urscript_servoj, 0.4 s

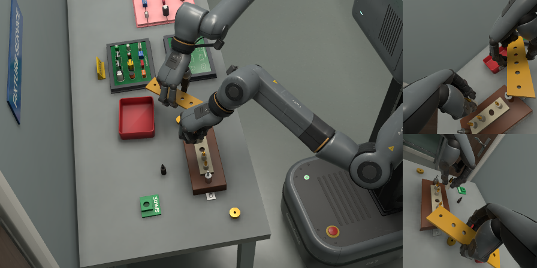R joints 32 43 -37 104 50 -64 7, 608 -130 106, -1 -1 -100, 77 63 -2, 39, tips 16 19 123, 26 74 124, 6 75 124, -14 43 57. L joints 32 19 -40 101 12 -83 43, 599 28 124, 0 0 -100, -99 16 0, 4, tips 17 -37 123, 25 -58 124, 6 -56 125, -14 -43 56. Torso joints 660. Camera 786 832 1265, -14 -57 -81, -96 28 -3
servoj([0.5625, 0.7562, -0.6432, 1.8078, 0.8746, -1.1200, 0.1285]) # right
rq_move(152) # right
set_thumb([0.016, 0.019, 0.123]) # right
set_index([0.026, 0.074, 0.124]) # right
set_middle([0.006, 0.075, 0.124]) # right
set_ring([-0.014, 0.043, 0.057]) # right
servoj([0.5606, 0.3318, -0.7008, 1.7699, 0.2046, -1.4407, 0.7457]) # left
rq_move(246) # left
set_thumb([0.017, -0.037, 0.123]) # left
set_index([0.025, -0.058, 0.124]) # left
set_middle([0.006, -0.056, 0.125]) # left
set_ring([-0.014, -0.043, 0.056]) # left
set_torso([0.660])

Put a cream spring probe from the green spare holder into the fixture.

servoj([0.5618, 0.7577, -0.6419, 1.8111, 0.8745, -1.1211, 0.1297]) # right
rq_move(192) # right
set_thumb([0.018, 0.038, 0.120]) # right
set_index([0.025, 0.064, 0.122]) # right
set_middle([0.006, 0.065, 0.121]) # right
set_ring([-0.013, 0.043, 0.057]) # right
servoj([0.5077, 0.3320, -0.7716, 1.7479, 0.1559, -1.3712, 0.7921]) # left
rq_move(255) # left
set_thumb([0.018, -0.050, 0.119]) # left
set_index([0.023, -0.051, 0.122]) # left
set_middle([0.006, -0.048, 0.122]) # left
set_ring([-0.013, -0.042, 0.057]) # left
